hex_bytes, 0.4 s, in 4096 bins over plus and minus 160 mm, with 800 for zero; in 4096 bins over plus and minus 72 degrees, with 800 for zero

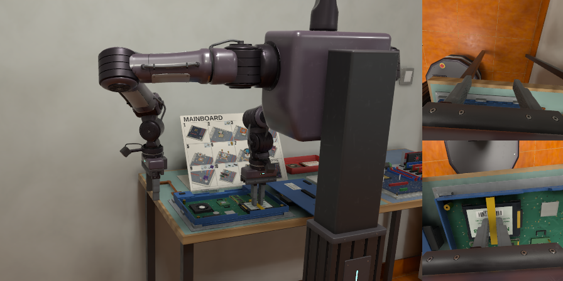R 168 536 1333, 1 100 0, -93 0 -36, 13. L -176 492 1290, 0 100 0, -36 0 93, 76. Base. Camera 570, 1 24 97, 100 -2 0

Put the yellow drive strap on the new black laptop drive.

7FC8037AA8048037FDBFC6D395C8008037FB9CA8C9800800800
